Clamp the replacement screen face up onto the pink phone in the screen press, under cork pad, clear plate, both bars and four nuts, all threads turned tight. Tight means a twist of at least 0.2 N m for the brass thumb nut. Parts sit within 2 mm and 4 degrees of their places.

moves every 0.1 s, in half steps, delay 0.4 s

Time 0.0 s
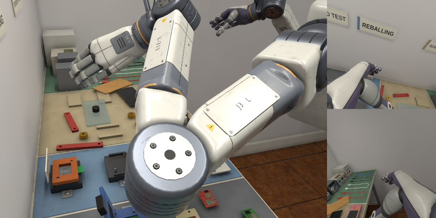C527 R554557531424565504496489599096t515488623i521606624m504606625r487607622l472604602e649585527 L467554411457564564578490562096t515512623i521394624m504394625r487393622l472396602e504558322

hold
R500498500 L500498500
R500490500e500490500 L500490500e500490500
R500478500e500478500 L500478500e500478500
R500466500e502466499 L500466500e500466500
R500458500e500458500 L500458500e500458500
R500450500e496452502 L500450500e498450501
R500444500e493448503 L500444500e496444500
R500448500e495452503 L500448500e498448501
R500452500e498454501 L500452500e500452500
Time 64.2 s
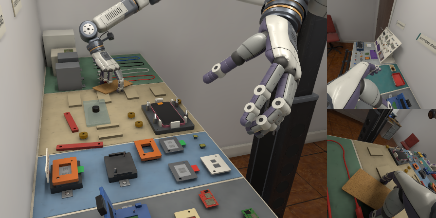C527 R453615524495600498581503441082t515498624i524595626m507595625r490540566l479540559e496528569 L527543345430570486467487594096t515512623i521394624m504394625r487393622l472396602e631519357

Rt500507501i500500501m500498500
Rt500513501i499498501m500496500r500500498l500500498
Rt500514500i499494500m499494499r500500497
Rl500500497
Rm500493500r500500497
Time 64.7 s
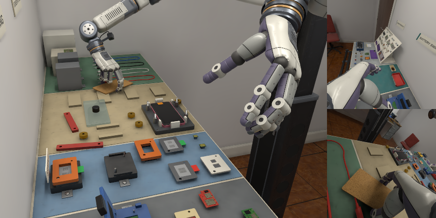C527 R453615524494600498581503441073t515502624i524590625m507591625r490540566l479540559e496528569 L527543345430570486467487594096t515512623i521394624m504394625r487393622l472396602e631519357

Rr500500497l501501498
Rr500500497l501501498
hold
Rr500500497l500500498
hold
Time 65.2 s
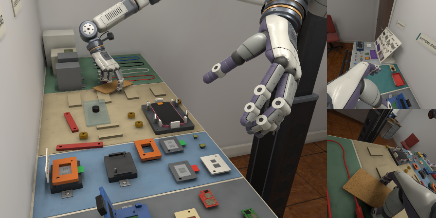C527 R453615524494600498581503441071t515505624i523591625m506591625r490540563l479540556e496528569 L527543345430570486467487594096t515512623i521394624m504394625r487393622l472396602e631519357

R500494500l500500498e496492506
R500486500r499501498l500501498e496488511
R498472501e499484516
R501462502e501482520
R503454496r500502499
R509452491500496500500
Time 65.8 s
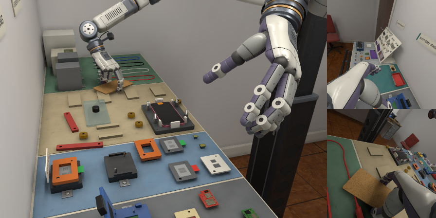C527 R453615524495600498581503441071t515505624i523590625m507590625r491540558l479540553e496528569 L527543345430570486467487594096t515512623i521394624m504394625r487393622l472396602e631519357

R521458474499490498500
R536466460501482497500
R555482438501474497500
R568492425501468497500
R576498414500464496500
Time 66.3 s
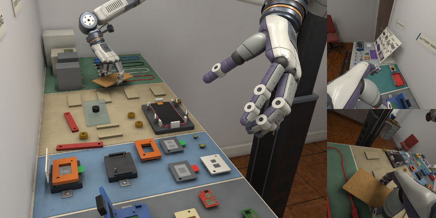C527 R454606523494600498581504442071t515505624i523590625m507590626r490542556l479541551e496524574 L527543345430570486467487594096t515512623i521394624m504394625r487393622l472396602e631519357

R576500414500464496500e484516459
R575500412501462497500
R576500414501462497500
R580500413503462496500
R578500413501464497500
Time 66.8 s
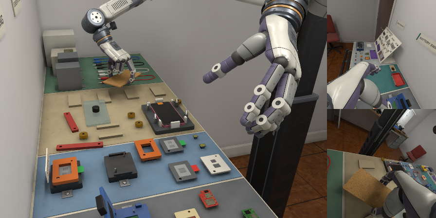C527 R467601509497600498592502461071t515505624i523590625m507590626r490542556l479541551e495525571 L527543345430570486467487594096t515512623i521394624m504394625r487393622l472396602e631519357

R576500414501464497500
R576500414501464497500
R575500412503462496500
R574500415503464496500e495516402
R567506423502468499500
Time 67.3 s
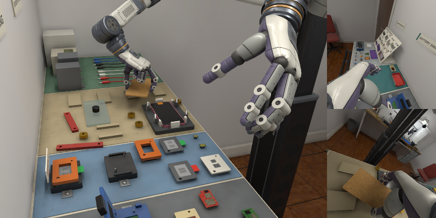C527 R486601488500600498600500492071t515505624i523590625m507590626r490542556l479541551e491530557 L527543345430570486467487594096t515512623i521394624m504394625r487393622l472396602e631519357

R555512438502474499500
R538520459502482499500
R522522476499490498500
R509522491499496498500
R503516496
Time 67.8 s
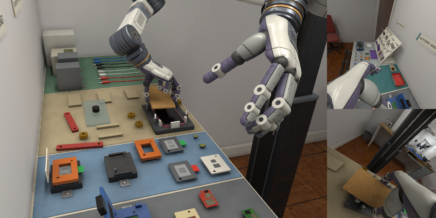C527 R504602468502600500598498522071t515505624i523590625m507590626r490542556l479541551e490536535 L527543345430570486467487594096t515512623i521394624m504394625r487393622l472396602e631519357

hold
R500504500
hold
hold
hold
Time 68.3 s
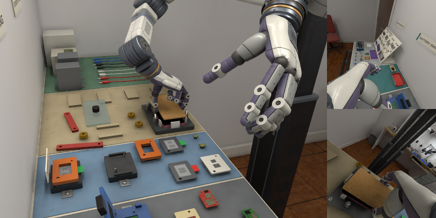C527 R510606462503600501595497531071t515505624i523590625m507590626r490542556l479541551e493538527 L527543345430570486467487594096t515512623i521394624m504394625r487393622l472396602e631519357

hold
R498504501499498503500
R498508501
R498510501
R500510500
R500512500
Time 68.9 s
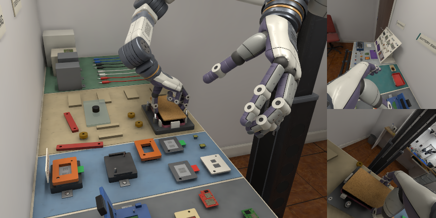C527 R510607462503600501595497530071t515505624i523590625m507590626r490542556l479541551e493538527 L527543345430570486467487594096t515512623i521394624m504394625r487393622l472396602e631519357

R500512500
R500512500
R500512500
R500510500
R500506500
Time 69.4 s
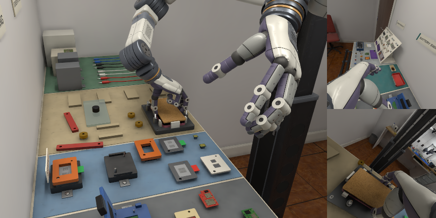C527 R509609462502600501595498531071t515505624i523590625m507590625r490542556l479541551e493539526 L527543345430570486467487594096t515512623i521394624m504394625r487393622l472396602e631519357

R500504500
hold
hold
R500500500
hold
hold
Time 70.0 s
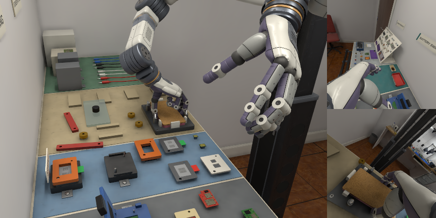C527 R509612462502600501595498531071t515505624i523590625m507590625r490542556l479541551e494540526 L527543345430570486467487594096t515512623i521394624m504394625r487393622l472396602e631519357

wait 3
Rt500506500i500497500m500497499
Rt500499500i500499500m500499500
Rt500498500i500502500m500502500
Rt500496500i500504500m500504500
Rt500494500i500507500m500507500r500499502l500499501
Ri500505500m500505500r500497503l501497503
Ri500502500m500502500r500499506l500498505
Rr500500504l500499503
Rr500500503l500500502
Rr500500502l501500502
Rr500500502
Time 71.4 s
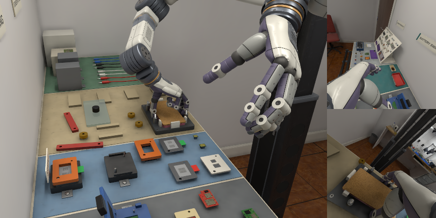C527 R509612462502600501595498531084t515498624i524597625m507597625r490541558l479540552e494540526 L527543345430570486467487594096t515512623i521394624m504394625r487393622l472396602e631519357

Rr500500502l500500502
Rr500500502l500500502
R500498500r500500502
R500492500
R500484500l500500501
R500472500
R500464500
R500466500
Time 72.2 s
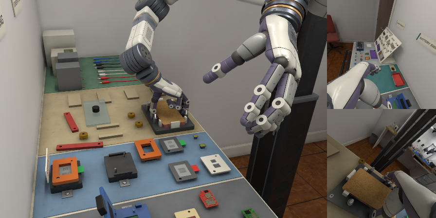C527 R510612462502600501595498531085t515497624i524597625m507597625r490540565l479539559e494540526 L527543345430570486467487594096t515512623i521394624m504394625r487393622l472396602e631519357

R501476502
R501488502
hold
hold
hold
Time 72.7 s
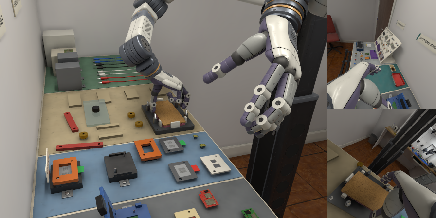C527 R509605462501600501595498531085t515497624i524597625m507597625r490540566l478539560e492538527 L527543345430570486467487594096t515512623i521394624m504394625r487393622l472396602e631519357

R499494498t500513500i500487500m500488500
R496486500500502500500
R483480502500510500500t500512500i500488500m500488500
R465478506500522500500t500511500i500488500m500488500
R439480507499538503500t500511500i500489500m500488500
R417486511499552503500t500502500i500499500m500499500
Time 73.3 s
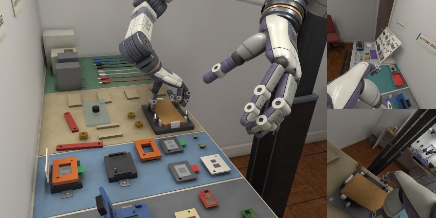C527 R510603462502600501595498531080t515499624i524594625m507594625r490540566l478539560e492538528 L527543345430570486467487594096t515512623i521394624m504394625r487393622l472396602e631519357

R399494516502566504500t500506499i500498500m500498499r500500499l501500498
R388498516502572504500t500503500i500498500m500497500r500500501l501500500
R383500516502574504500i500496500
R381500515502574504500i500499500m500499500r500500501l500500501e493484532
R383500515502576504500t500507499i500496499m500497499r500500498l500500499e492484526
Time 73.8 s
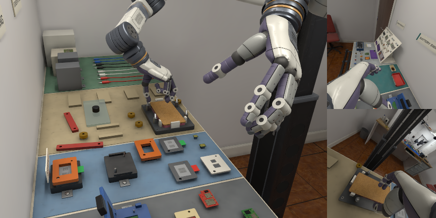C527 R499599463500600500600500509044t515517624i524575625m507576625r490540566l478539560e490535534 L527543345430570486467487594096t515512623i521394624m504394625r487393622l472396602e631519357

R383500515502574504500t500502500i500499500m500499500r500500499l500501500
R393504514502568504500t500499500m500500501l500500501
R407510514502560504500m500501501r500500501l500500501
R431516509502546504500
R453520505501530502500
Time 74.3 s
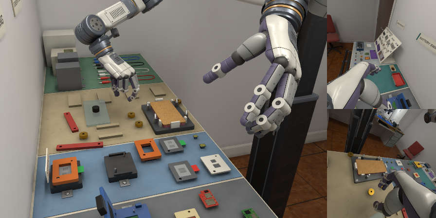C527 R471598467499600503586502449037t515521624i524573625m507573625r490540566l479539559e488532542 L527543345430570486467487594096t515512623i521394624m504394625r487393622l472396602e631519357

R479520501501514502500
R491516500
hold
hold
hold
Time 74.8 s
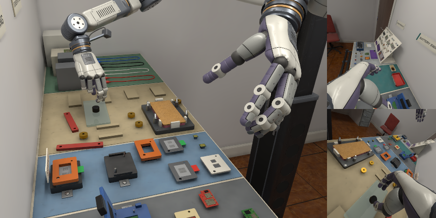C527 R450601470499600505555504416038t515520624i524573625m507573626r490540566l479539560e488531542 L527543345430570486467487594096t515512623i521394624m504394625r487393622l472396602e631519357

R501510502
R499520503
R499534503
R498538501
R500536500
